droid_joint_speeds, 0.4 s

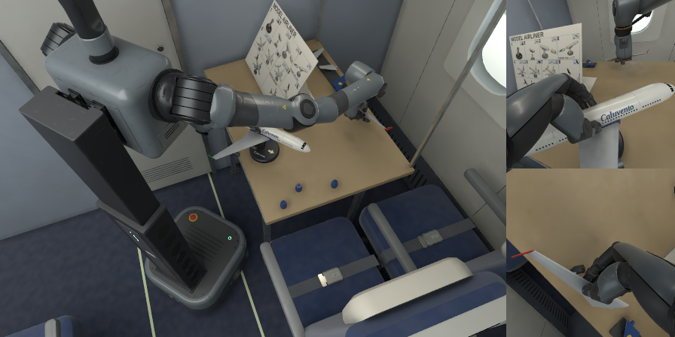R joints 40 44 -19 34 -129 70 8, 643 -498 918, 63 -30 -71, -64 32 -70, 2, tips 16 36 124, 24 53 125, 6 55 124, -13 41 59. L joints 35 8 -88 105 -12 -80 110, 345 -227 1001, 5 -43 -90, -100 3 -7, 30, tips 16 -25 123, 26 -69 124, 6 -73 125, -14 -43 56. Torso joints 814. Base. Camera -320 -660 1939, 44 33 -84, 52 -85 -6

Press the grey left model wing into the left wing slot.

[-0.04, -0.02, 0.14, 0.07, -0.12, 0.06, 0.00, 1.00, 0.001, 0.003, 0.000, 0.000, 0.000, 0.000, 0.000, 0.000, 0.000, 0.000, 0.003, -0.003, 0.00, 0.00, 0.00, 0.00, 0.00, 0.00, 0.00, 0.84, 0.000, 0.000, 0.000, 0.000, 0.000, 0.000, 0.000, 0.000, 0.000, 0.000, 0.000, 0.000, 0.001, 0.000, 0.000, 0.000]
